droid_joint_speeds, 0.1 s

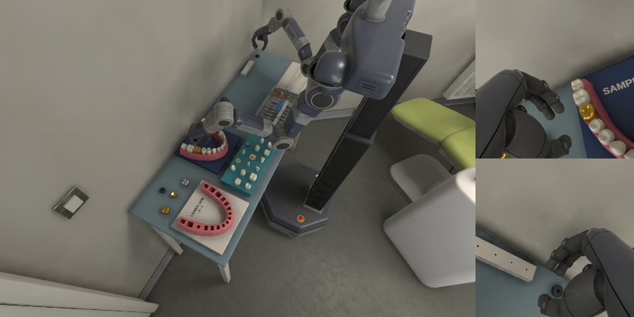R joints 23 29 7 84 13 -79 -25, 546 -385 134, -1 1 -100, 100 -6 -1, 31, tips 15 25 124, 24 71 125, 6 71 125, -10 40 65, -22 39 59. L joints 13 22 22 106 5 -91 -20, 469 382 177, 0 -1 -100, -97 -23 0, 27, tips 15 -25 124, 23 -68 125, 6 -68 126, -10 -40 66, -22 -40 59. Torso joints 711. Base. Camera 45 872 1025, 25 -48 -84, -89 -46 0

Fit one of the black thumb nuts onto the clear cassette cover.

[0.20, 0.36, 0.03, -1.04, 0.10, 0.60, -0.50, 0.60, 0.000, 0.000, 0.000, 0.000, 0.000, 0.000, 0.000, 0.000, 0.000, 0.000, 0.000, 0.000, 0.000, 0.000, 0.000, 0.13, 0.16, 0.05, -0.22, -0.06, 0.03, -0.07, 0.72, 0.000, 0.000, 0.000, 0.000, 0.000, 0.000, 0.000, 0.000, 0.000, 0.000, 0.000, 0.000, 0.000, 0.000, 0.000, 0.000, 0.000, 0.000, 0.00]
